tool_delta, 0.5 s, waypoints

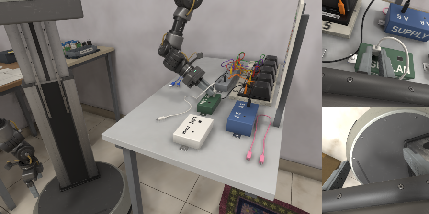R -611 786 705, 0 100 -1, -34 1 94, 110. L 195 385 810, 73 55 -41, -49 0 -87, 15. Base. Camera 1239, -2 48 87, 100 4 0

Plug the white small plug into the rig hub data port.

R500500500 L514499482500500500510 B500500500
